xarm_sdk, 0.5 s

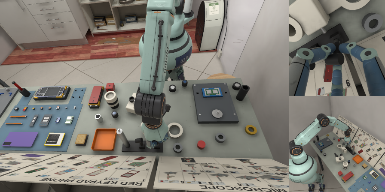R 341 -488 894, 0 -1 -100, 96 -29 1, 9, tips 0 -11 147, 11 7 146, -11 7 147. Base. Camera 549 -637 1514, -52 34 -79, 67 73 -13
arm.set_servo_cartesian([341.4, -487.7, 893.7, 179.7, 0.3, 73.3])
arm.set_gripper_position(52)
arm.move_thumb(0.0, -11.4, 147.0)
arm.move_index(10.7, 6.6, 146.3)
arm.move_middle(-10.9, 7.3, 147.1)
base.move(0.0, 0.0, 0.0)

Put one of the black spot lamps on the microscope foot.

arm.set_servo_cartesian([367.6, -414.9, 928.3, 179.7, 0.2, 73.3])
arm.set_gripper_position(0)
arm.move_thumb(0.0, -0.7, 141.9)
arm.move_index(0.7, 1.0, 140.2)
arm.move_middle(2.6, -1.9, 139.0)
base.move(-0.2, 0.0, 0.0)
